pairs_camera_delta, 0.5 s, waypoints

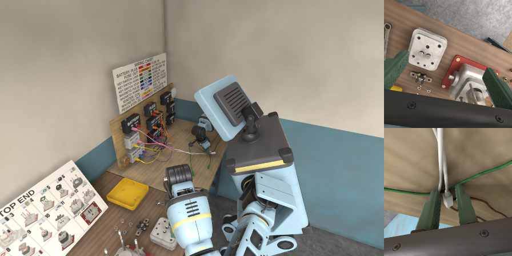R 107 166 1375, 31 69 65, -51 -46 73, 23. L -49 326 696, -4 86 52, -19 50 -84, 110. Base. Camera 870, 4 -85 -52

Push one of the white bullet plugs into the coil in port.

R: rotation rx=+5.9 ry=+5.3 rz=-8.3 | L: position x=+0 y=+0 z=+0 rotation rx=+0.1 ry=+0.4 rz=+0.2 | base forward=+0 left=+0 turn_left=+0.0
